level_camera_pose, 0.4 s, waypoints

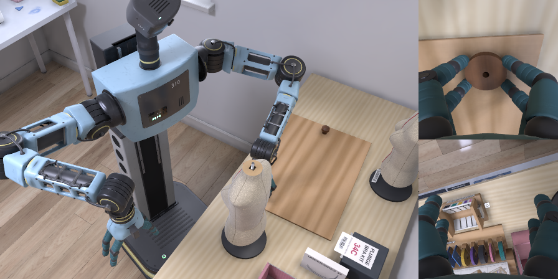R -207 943 504, 0 100 0, 75 0 66, 112, tips 19 -66 131, 19 66 131, -19 66 131, -19 -66 131. L 169 1172 823, 0 100 0, -83 0 56, 39, tips 19 24 131, 19 -32 132, -19 -31 132, -19 25 131. Base. Camera 1996, 0 74 68, 100 0 0
R448736376500600500575500566112t500500500i500500500m500500500r500500500 L542793456500600500417500556039t500500500i500500500m500500500r500500500 B500500500

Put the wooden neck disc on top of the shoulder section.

L542791456500600500417500556021t500486495i500520495m500520495r500482494
